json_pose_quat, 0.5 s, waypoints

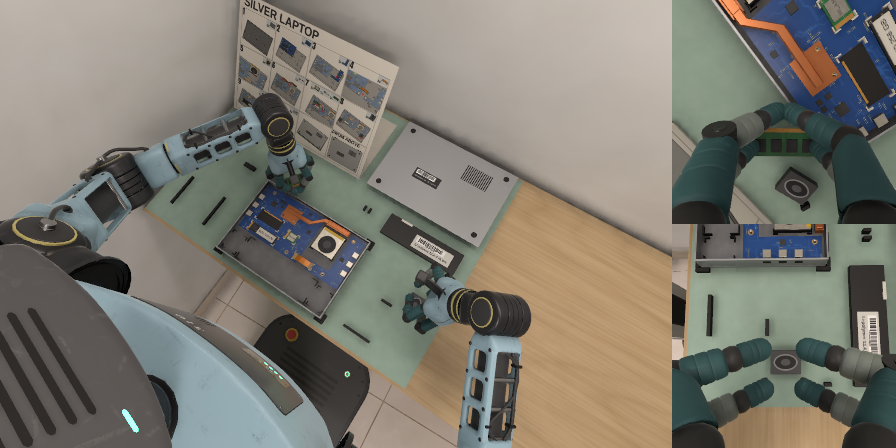R 365 -157 116, 0 50 -86, 100 0 0, 16, tips 19 -16 109, 19 16 109, -19 16 109, -19 -16 109. L 453 218 62, -12 -16 -98, -80 61 0, 0, tips 19 6 130, 19 -6 131, -19 -31 131, -19 32 131. Base. Camera 191 -127 916, 25 22 -94, 55 -83 -5
{"right": {"position": [0.365, -0.157, 0.116], "rotation": [0.186, -0.683, -0.682, -0.183], "gripper": 0.016, "thumb": [0.019, -0.016, 0.109], "index": [0.019, 0.016, 0.109], "middle": [-0.019, 0.016, 0.109], "ring": [-0.019, -0.016, 0.109]}, "left": {"position": [0.453, 0.218, 0.062], "rotation": [0.091, 0.442, -0.891, 0.044], "gripper": 0.000, "thumb": [0.019, 0.006, 0.130], "index": [0.019, -0.006, 0.131], "middle": [-0.019, -0.031, 0.131], "ring": [-0.019, 0.032, 0.131]}, "base": [0.000, 0.000, 0.000]}

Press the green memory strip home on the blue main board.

{"right": {"position": [0.366, -0.157, 0.116]}, "left": {"position": [0.426, 0.224, 0.062], "rotation": [0.069, 0.724, -0.682, 0.072], "thumb": [0.019, -0.002, 0.127], "index": [0.019, 0.007, 0.125], "middle": [-0.019, -0.020, 0.129], "ring": [-0.019, 0.019, 0.129]}}
